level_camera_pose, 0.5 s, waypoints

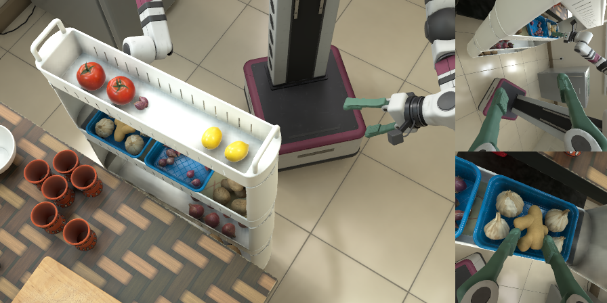R -338 1252 706, -29 89 -35, -88 -10 47, 40. L 244 1073 579, -74 62 26, -56 -78 27, 90. Camera 1985, -5 90 42, 100 5 0
R415813427471589465412490547040 L561768395426562526444422527090

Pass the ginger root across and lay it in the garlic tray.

R415814427471589465412490547053
